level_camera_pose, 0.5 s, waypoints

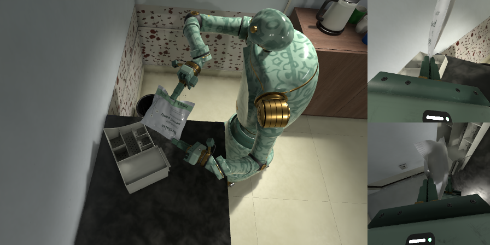R 5 748 565, -50 34 -79, 19 94 28, 2. L 16 868 432, -85 0 53, 42 63 66, 2. Camera 1795, 5 86 51, 100 -6 0
R501687391450534421519594528002 L504717358415500553542563566002

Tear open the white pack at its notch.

R505691394459537416517593532001 L505720357414501550535572559000
